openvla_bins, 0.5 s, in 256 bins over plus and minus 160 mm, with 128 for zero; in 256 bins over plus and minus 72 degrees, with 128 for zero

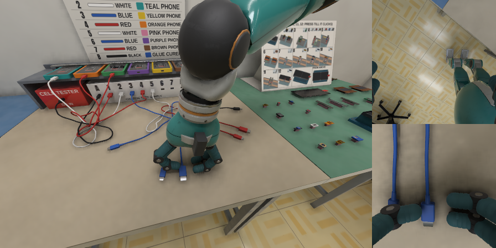R -1 97 277, -12 78 61, 98 0 20, 25, tips 0 -21 130, 12 21 130, -12 21 130. L -401 -83 -270, 0 78 63, 70 -45 56, 126, tips 0 75 145, 12 -74 147, -12 -74 147. Base. Head -46 39. Camera 256, 0 -78 -63

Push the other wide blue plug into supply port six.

135 126 130 129 132 123 51 128 128 128 128 128 128 128 128 128 128 128 128 128 128 128 255 128 128 128 128 128 128 128 128 128 128 128 128 128 128
